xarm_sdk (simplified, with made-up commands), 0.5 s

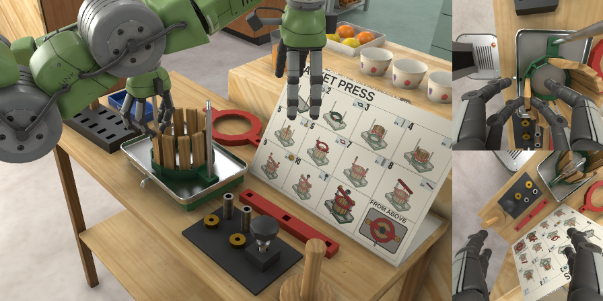R 570 -331 344, 0 1 -100, 64 77 1, 126, tips 18 -74 147, 18 74 147, -18 74 147, -18 -74 147. L 473 -8 157, 0 1 -100, 100 -3 0, 53, tips 18 34 147, 18 -34 147, -18 -11 148, -18 11 148. Base. Camera -6 -782 728, 55 60 -58, 74 -67 1
right.set_servo_cartesian([569.9, -330.5, 344.0, 179.7, -0.1, 140.3])
right.set_gripper_position(850)
right.move_thumb(18.4, -73.8, 146.7)
right.move_index(18.4, 73.7, 146.7)
right.move_middle(-18.4, 73.7, 146.7)
right.move_ring(-18.4, -73.7, 146.7)
left.set_servo_cartesian([472.8, -7.8, 156.7, -179.8, -0.7, 88.2])
left.set_gripper_position(355)
left.move_thumb(18.5, 34.3, 146.7)
left.move_index(18.4, -34.3, 146.6)
left.move_middle(-18.4, -11.5, 148.5)
left.move_ring(-18.4, 11.1, 148.4)
base.move(0.0, 0.0, 0.0)

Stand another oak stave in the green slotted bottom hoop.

right.set_servo_cartesian([569.7, -330.4, 344.1, 179.8, -0.1, 140.3])
right.move_middle(-18.4, 73.6, 146.7)
left.set_servo_cartesian([473.1, -8.0, 148.0, -179.9, -0.6, 88.2])
left.set_gripper_position(358)
left.move_index(18.4, -34.9, 146.6)
left.move_middle(-18.4, -19.5, 148.4)
left.move_ring(-18.4, 19.0, 148.3)
base.move(0.1, 0.0, 0.0)
